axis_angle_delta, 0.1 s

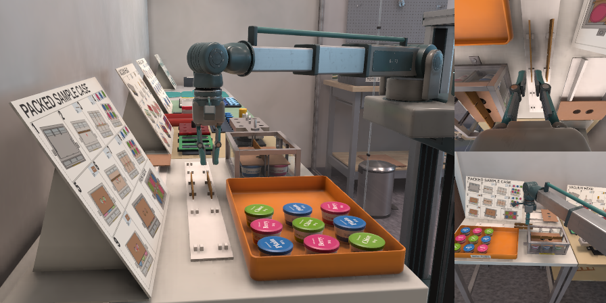R 769 440 75, -1 0 -100, 100 0 -1, 16. Camera 832 1409 328, -11 -97 -24, -99 11 0

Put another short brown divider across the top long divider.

position: 0.3 0.1 -2.0; rotation: 0.48 -0.87 -0.11 0.5
